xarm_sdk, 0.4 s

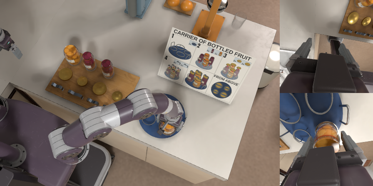R 374 -492 980, -1 1 -100, -1 -100 -1, 94. L 333 303 1183, 0 0 -100, 0 -100 0, 94. Base. Camera -11 -515 2330, 33 15 -93, 41 -91 0
right.set_servo_cartesian([373.7, -492.2, 980.3, -179.6, 0.4, -0.8])
right.set_gripper_position(847)
left.set_servo_cartesian([333.0, 302.8, 1183.0, -180.0, 0.1, 0.0])
left.set_gripper_position(850)
base.move(0.0, 0.0, 0.0)

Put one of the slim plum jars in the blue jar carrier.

right.set_servo_cartesian([375.6, -486.5, 1042.3, -179.6, 0.3, -0.8])
left.set_servo_cartesian([332.8, 303.2, 1183.2, -180.0, 0.1, 0.0])
base.move(0.0, -0.1, 0.0)
